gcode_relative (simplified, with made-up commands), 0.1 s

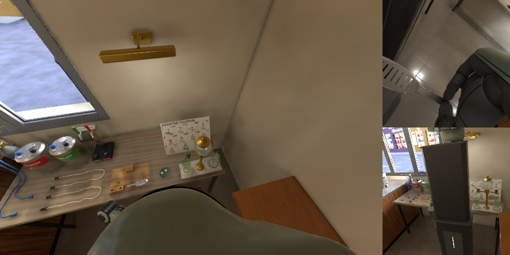R 181 311 86, -2 0 -100, -100 3 2, 0, tips 22 43 129, 25 67 131, 8 53 80, -13 50 70. Base. Head -18 50. Camera 102 -24 1042, 61 -20 -77, -31 -95 0

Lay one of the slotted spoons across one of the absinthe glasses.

M100 (base) -10.0 0.1 -1.5
